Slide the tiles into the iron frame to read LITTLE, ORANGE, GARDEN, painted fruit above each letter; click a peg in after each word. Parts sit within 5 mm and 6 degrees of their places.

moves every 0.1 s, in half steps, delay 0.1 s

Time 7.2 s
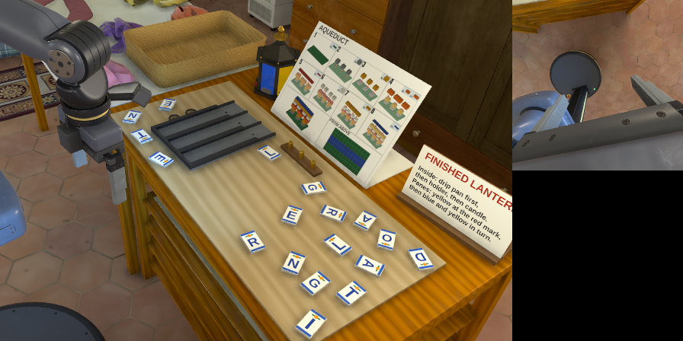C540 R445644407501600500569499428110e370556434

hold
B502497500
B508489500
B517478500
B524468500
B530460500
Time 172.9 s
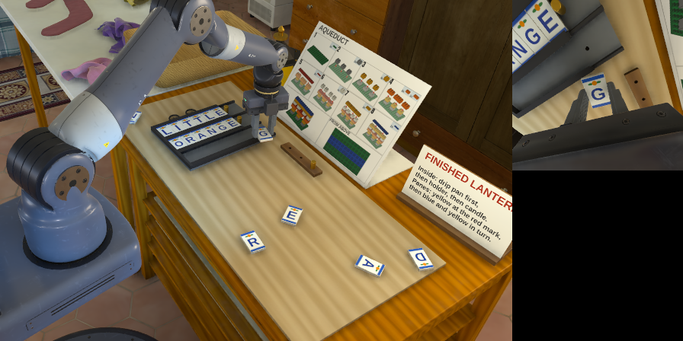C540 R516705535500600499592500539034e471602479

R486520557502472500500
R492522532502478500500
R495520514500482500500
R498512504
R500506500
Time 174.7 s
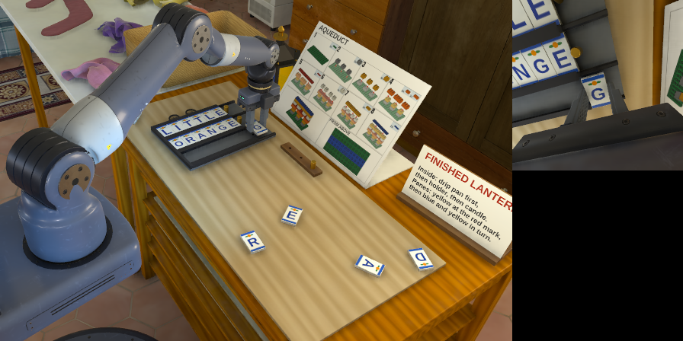C540 R513712549500600500579501561034e470614487

R500512498
R500508498
R498504498
R494500494
R487500489
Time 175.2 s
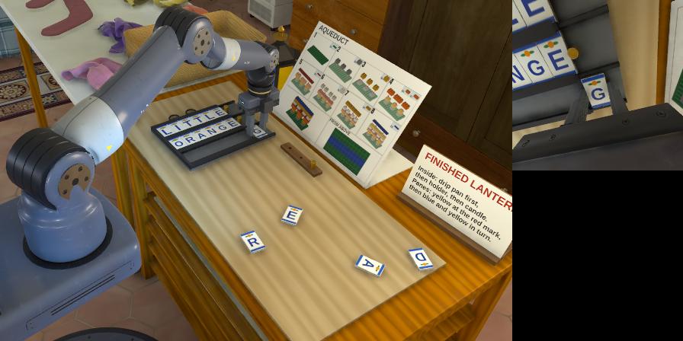C540 R513715548500600500579500561034e470616488

R475500480
R466500472
R462500468
R464498468500500500500
R471498476
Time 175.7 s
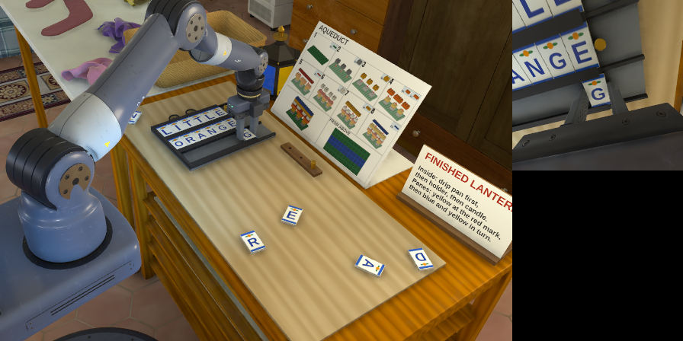C540 R505715542500600500579500561034e467608486

R483500485500500500510
R493500492500500500507
hold
R500496500
hold
hold
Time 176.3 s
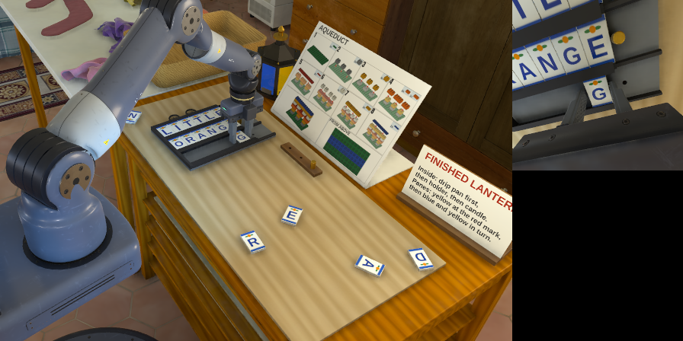C540 R502715540500600500579500561041e465604485

hold
R500486498
R502472496
R507460486500498500500
R518454471500496500510
R536462444502494500500
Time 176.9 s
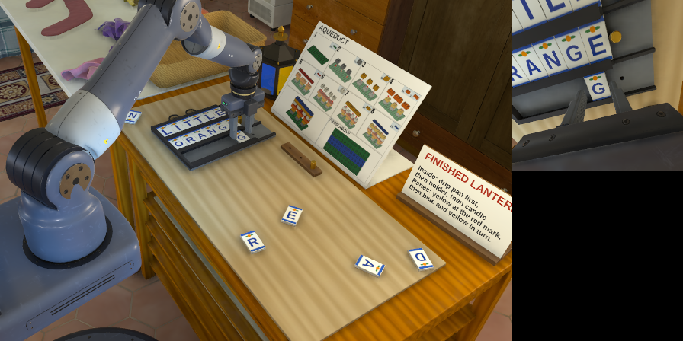C540 R503710539500600500579500561041e465601483

R551478421500492500500
R560490410500492500500
R560496410500492502500
R562498406500490500500
R562498408500490500500
